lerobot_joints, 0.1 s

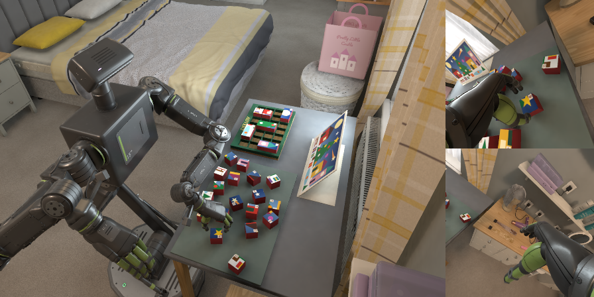R joints 99 94 -59 120 -87 92 -153, 352 -410 1176, 0 0 -100, 100 0 0, 96, tips 15 -12 123, 21 106 124, 4 106 125, -13 107 122, -28 104 102. L joints 63 1 -92 96 29 -106 111, 419 -65 842, 0 0 -100, -93 -37 0, 55, tips 15 -12 124, 24 -82 125, 6 -82 125, -10 -40 66, -21 -39 60. Torso joints 434. Base. Camera 739 -706 1909, -29 67 -68, 93 36 -4
{"right_j1.pos": 99.2, "right_j2.pos": 93.6, "right_j3.pos": -59.1, "right_j4.pos": 120.2, "right_j5.pos": -87.4, "right_j6.pos": 91.7, "right_j7.pos": -153.2, "right_grip.pos": 100, "right_thumb_x.pos": 15.0, "right_thumb_y.pos": -12.0, "right_thumb_z.pos": 123.1, "right_index_x.pos": 21.1, "right_index_y.pos": 105.6, "right_index_z.pos": 124.2, "right_middle_x.pos": 4.0, "right_middle_y.pos": 106.3, "right_middle_z.pos": 125.3, "right_ring_x.pos": -12.5, "right_ring_y.pos": 106.7, "right_ring_z.pos": 121.6, "right_little_x.pos": -28.1, "right_little_y.pos": 104.4, "right_little_z.pos": 102.2, "left_j1.pos": 62.7, "left_j2.pos": 1.2, "left_j3.pos": -91.9, "left_j4.pos": 95.6, "left_j5.pos": 28.7, "left_j6.pos": -105.6, "left_j7.pos": 111.3, "left_grip.pos": 57, "left_thumb_x.pos": 14.8, "left_thumb_y.pos": -11.5, "left_thumb_z.pos": 124.4, "left_index_x.pos": 23.9, "left_index_y.pos": -81.5, "left_index_z.pos": 125.2, "left_middle_x.pos": 6.1, "left_middle_y.pos": -81.8, "left_middle_z.pos": 125.2, "left_ring_x.pos": -10.1, "left_ring_y.pos": -40.4, "left_ring_z.pos": 65.7, "left_little_x.pos": -21.4, "left_little_y.pos": -39.1, "left_little_z.pos": 59.9, "t1.pos": 434.0, "forward.pos": 0.0, "left.pos": 0.0, "turn_left.pos": 0.0}

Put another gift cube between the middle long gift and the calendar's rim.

{"right_j1.pos": 99.2, "right_j2.pos": 93.6, "right_j3.pos": -59.1, "right_j4.pos": 120.2, "right_j5.pos": -87.4, "right_j6.pos": 91.7, "right_j7.pos": -153.2, "right_grip.pos": 100, "right_thumb_x.pos": 14.9, "right_thumb_y.pos": -12.0, "right_thumb_z.pos": 123.1, "right_index_x.pos": 21.1, "right_index_y.pos": 105.6, "right_index_z.pos": 124.3, "right_middle_x.pos": 3.9, "right_middle_y.pos": 106.3, "right_middle_z.pos": 125.3, "right_ring_x.pos": -12.6, "right_ring_y.pos": 106.7, "right_ring_z.pos": 121.6, "right_little_x.pos": -28.2, "right_little_y.pos": 104.3, "right_little_z.pos": 102.2, "left_j1.pos": 61.3, "left_j2.pos": 1.5, "left_j3.pos": -93.4, "left_j4.pos": 94.8, "left_j5.pos": 27.1, "left_j6.pos": -103.6, "left_j7.pos": 111.2, "left_grip.pos": 58, "left_thumb_x.pos": 14.9, "left_thumb_y.pos": -11.4, "left_thumb_z.pos": 124.4, "left_index_x.pos": 23.9, "left_index_y.pos": -81.0, "left_index_z.pos": 125.1, "left_middle_x.pos": 6.1, "left_middle_y.pos": -82.2, "left_middle_z.pos": 125.2, "left_ring_x.pos": -10.2, "left_ring_y.pos": -40.6, "left_ring_z.pos": 65.3, "left_little_x.pos": -21.6, "left_little_y.pos": -39.8, "left_little_z.pos": 59.2, "t1.pos": 434.0, "forward.pos": 0.0, "left.pos": 0.2, "turn_left.pos": 0.0}
